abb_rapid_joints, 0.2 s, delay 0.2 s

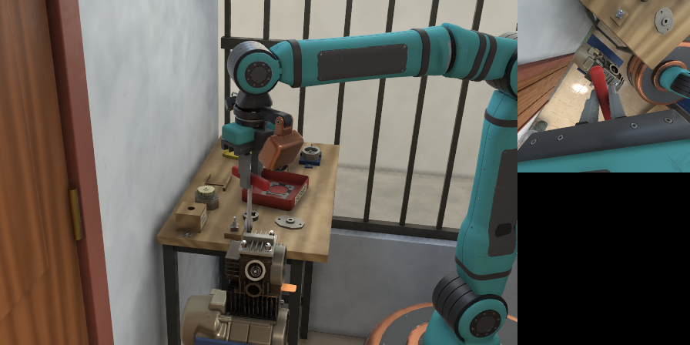R joints -13 -4 98 0 86 -120, 601 126 223, 0 0 -100, -74 -68 0, 18. Base. Camera 590 1138 712, 0 -91 -42, -100 -1 3
MoveAbsJ [-13.0,-4.2,97.6,0.2,86.3,-119.7], vmax, fine, tool0;
g_MoveTo 17.5;
Set_base [0.0,0.0,0.0];

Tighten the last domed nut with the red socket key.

MoveAbsJ [-13.2,-4.1,98.6,-0.1,85.7,-130.0], vmax, fine, tool0;
g_MoveTo 0.2;
